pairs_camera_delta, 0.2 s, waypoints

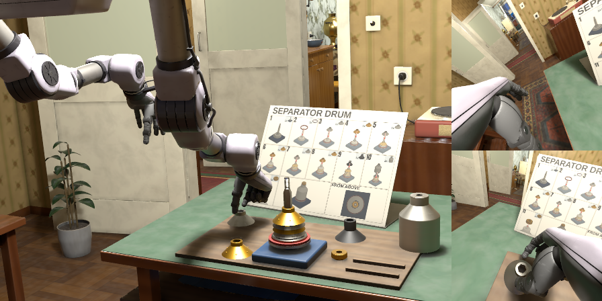R 41 143 1696, -26 88 41, 59 -19 78, 22, tips 15 20 124, 23 72 126, 5 43 74, -11 40 66, -27 38 59. L -201 -42 1813, 6 97 22, -21 23 -95, 96, tips 15 12 123, 26 -105 124, 5 -106 125, -16 -106 122, -40 -102 103. Base. Camera 575, -6 -97 -22

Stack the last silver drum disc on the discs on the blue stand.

R: position x=+1 y=+11 z=+2 rotation rx=+0.1 ry=+0.1 rz=+0.0 grip=-2 thumb thumb_x=+0 thumb_y=+2 thumb_z=+0 index index_x=+0 index_y=-3 index_z=+0 middle middle_x=+0 middle_y=+0 middle_z=+0 ring ring_x=+0 ring_y=+0 ring_z=+0 little little_x=+0 little_y=+0 little_z=-1 | L: position x=+0 y=+0 z=+0
